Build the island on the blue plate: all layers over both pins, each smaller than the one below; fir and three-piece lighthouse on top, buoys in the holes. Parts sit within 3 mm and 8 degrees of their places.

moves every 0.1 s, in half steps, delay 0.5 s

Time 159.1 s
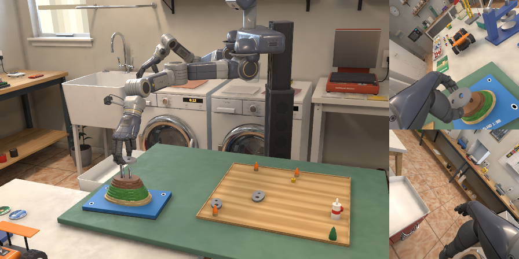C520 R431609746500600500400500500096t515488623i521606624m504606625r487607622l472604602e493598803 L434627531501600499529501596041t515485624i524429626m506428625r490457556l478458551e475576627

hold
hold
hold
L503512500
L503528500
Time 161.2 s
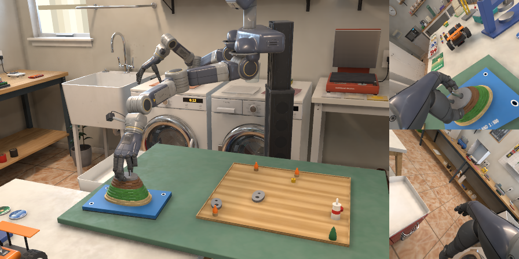C520 R431609746500600500400500500096t515488623i521606624m504606625r487607622l472604602e494598803 L434641531501600499530500595045t515487625i524427626m506427625r490457556l478458551e475584626

L612510502500458500500t500498500r500500506l500499504e494512529
L617522503500456500500l501501504e496520520
L617522503500456497500i500501500r500500505l501501504e499524514
L617522503500456497500r500500502e501526504
L619520501500454500500e503522497
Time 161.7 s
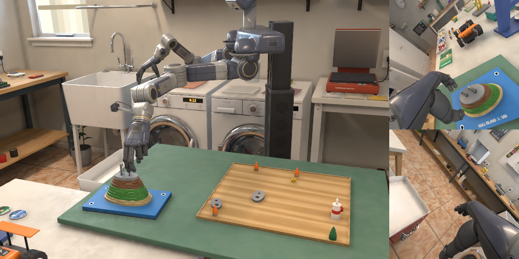C520 R431609746500600500400500500096t515488623i521606624m504606625r487607622l472604602e493598803 L447632531501600499512501599053t515488625i524420626m506421625r490459560l478460555e473579632

L619522501500454500500e505522488
L617522503501456499500
L617522503501456499500
L616520501500456500500e512522471
L617522503500456500500e513518467
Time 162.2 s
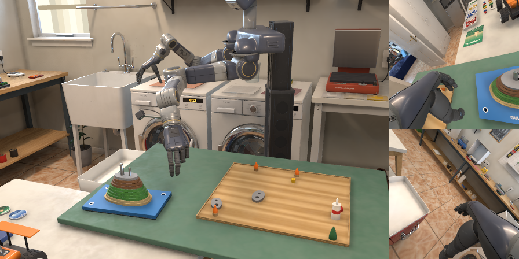C520 R431609746500600500400500500096t515488623i521606624m504606625r487607622l472604602e493598803 L476638531501600499474501597051t515487625i524420626m506421625r490460566l479461559e473583635

L617522503500454500500e518520457
L617522503501454499500e521520455
L617520503501456499500e526518448
L607526504500460500500e528520451
L591530503500466500500e528522459
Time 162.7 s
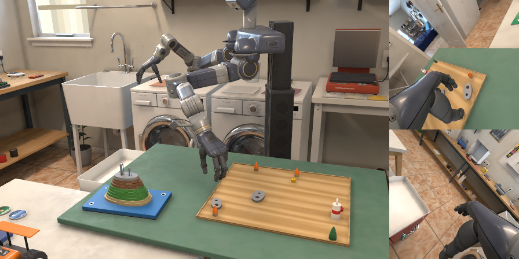C520 R431609746500600500400500500096t515488623i521606624m504606625r487607622l472604602e493598803 L508644532501600500436500577051t515487625i524420626m506421625r490460566l479461559e475589630

L559536501499478499500e523524472
L528538502499490499500
L510522502500496500500
hold
hold
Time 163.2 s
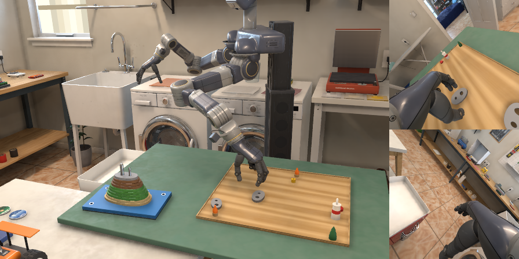C520 R431609746500600500400500500096t515488623i521606624m504606625r487607622l472604602e493598803 L539651532500600501411500545051t515487625i524420626m506421625r490460566l479461559e481594616

L501498501
L501502501
L503518503
L502532506
L502532506
L501524501
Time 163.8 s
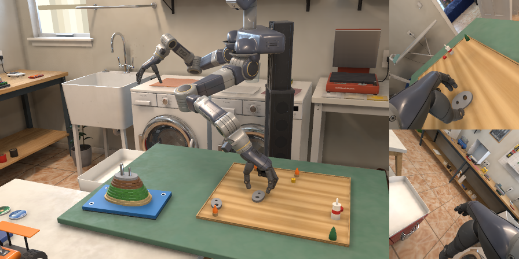C520 R431609746500600500400500500096t515488623i521606624m504606625r487607622l472604602e493598803 L545657532501600501407500537051t515487625i524420626m506421625r490460566l479461559e485598612

L501514501
L501504501
Lt500499500i500499500
L501504501
Lt500496500i500504500m500504501
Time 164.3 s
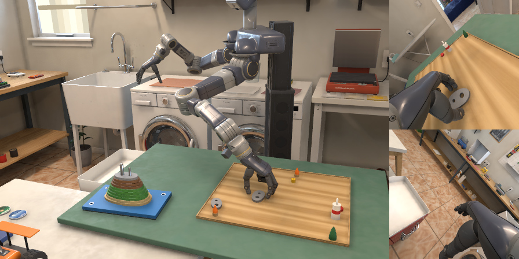C520 R431609746500600500400500500096t515488623i521606624m504606625r487607622l472604602e493598803 L545663533501600501407500537051t515487625i524420626m506421625r490460566l479461559e486602613

Lt500495500i500505500
Lm500505500
Lt500495500i500506500m500506500
Lt500495500i500506500
Lm500506500
Lt500495500i500507500m500506500
Lt500499499i500508499m500501499
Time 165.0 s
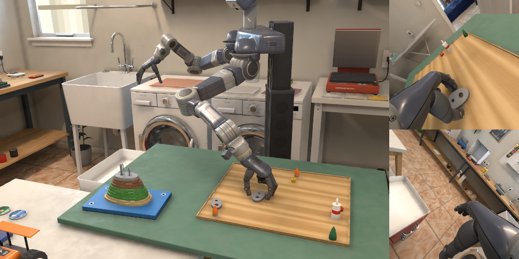C520 R431609746500600500400500500096t515488623i521606624m504606625r487607622l472604602e493598803 L545664533501600501407501537048t515486625i524422626m506423626r490460566l479461559e486603613

Li499508499m500500499
Li499509499
Lt500499500
hold
Li500509499
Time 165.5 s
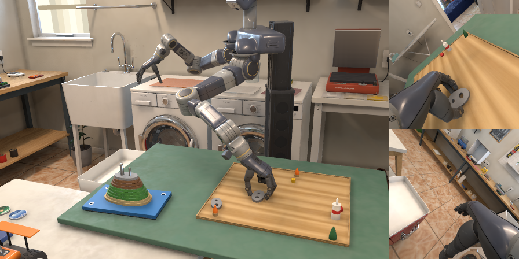C520 R431609746500600500400500500096t515488623i521606624m504606625r487607622l472604602e493598803 L545664533501600501407501537041t515483625i524425626m507430626r490460566l479461559e486603613

hold
Lt500498500i499504499
L497506503501502501500t500492499i499506498m500503499r500500499
Lt501487499i498508498m500505499r500500497l500500497
Lt501486498i499510498m500506499l501500497
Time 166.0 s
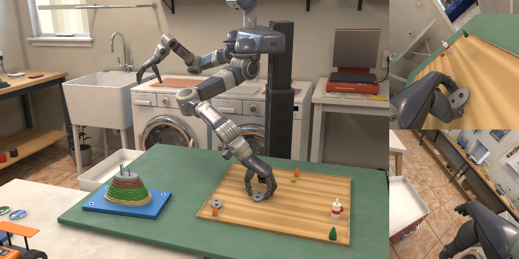C520 R431609746500600500400500500096t515488623i521606624m504606625r487607622l472604602e493598803 L545664533501600500407501537039t515483624i524429626m507429625r490460566l479461559e486603613

L500500503m499506498r500500497
L499480501t501486498i499511498m499507498r500500497l501499498e496484496
L493456501503502500500l500500498e489470499
L470440500500512500500r500500497l500500498e479468516
L439438501500524500500i498509498m500505499r500500497l500500498e471468534
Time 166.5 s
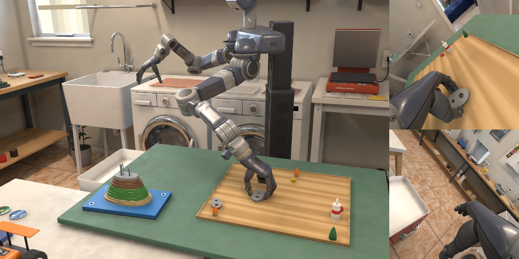C520 R431609746500600500400500500096t515488623i521606624m504606625r487607622l472604602e493598803 L545664533502600500407501538037t515482624i524430626m507430625r490460565l479461559e486603613

L411448502500534500500e467472548
L394460501500542500500r500499497l500499498e469474552
L387464499500544500500e473476551
L387464499500544500500e477476547
L387464499500544500500m500505498r499499499l500499499e482476543
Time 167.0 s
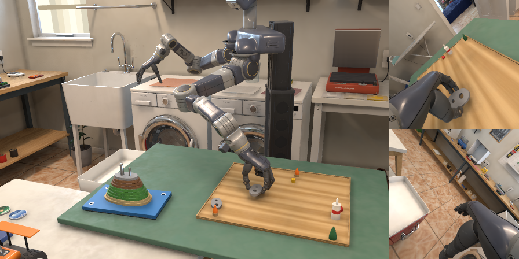C520 R431609746500600500400500500096t515488623i521606624m504606625r487607622l472604602e493598803 L542656532501600501409501541036t515482625i524431626m506431625r490460561l479461555e484598614

L387464499500544500500e485474537
L387464499500544503500e488474529
L388464500500544503500r500498499l500499499e492478524
L387464499500544500500e493472517
L387464499500544500500e495470510
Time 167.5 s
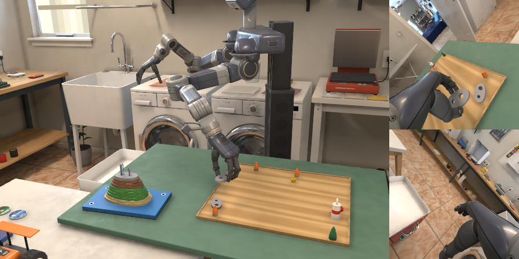C520 R431609746500600500400500500096t515488623i521606624m504606625r487607622l472604602e493598803 L509644532502600501434501575036t515482625i524431626m506431625r490459557l479460552e475589630

L388464500500544503500e497474500
L388464500500542503500e500478497
L388464500500542500500e501474486
L390464499500544500500e504474478
L400470498500540503500e507482475
